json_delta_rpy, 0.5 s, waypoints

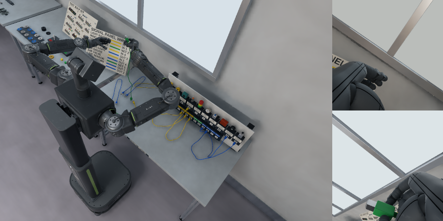R 471 159 574, -14 99 -2, 98 14 -16, 4, tips 14 25 91, 16 46 93, 6 38 53, -8 36 47, -18 35 43. L 508 403 385, 55 -79 -26, -82 -57 0, 81, tips 13 10 103, 18 -89 104, 3 -90 105, -11 -90 102, -24 -88 86. Base. Camera -277 -698 1390, 51 32 -79, 66 -74 13

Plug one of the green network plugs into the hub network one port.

{"right": {"position": {"x": -2.3, "y": 3.2, "z": 0.3}, "grip": 0.00, "thumb": {"thumb_x": 1.5, "thumb_y": 8.0, "thumb_z": -3.5}, "index": {"index_x": 1.5, "index_y": -9.5, "index_z": -5.5}, "middle": {"middle_x": 0.0, "middle_y": 0.0, "middle_z": -0.1}, "ring": {"ring_x": -0.1, "ring_y": 0.2, "ring_z": -0.1}, "little": {"little_x": 0.5, "little_y": -0.8, "little_z": 0.8}}, "left": {"position": {"x": -0.7, "y": 0.5, "z": 0.0}, "rotation": {"roll": 0.1, "pitch": 0.0, "yaw": 0.0}, "thumb": {"thumb_x": 0.0, "thumb_y": -0.1, "thumb_z": 0.0}}, "base": {"forward": 0.5, "left": -1.1, "turn_left": 0.0}}
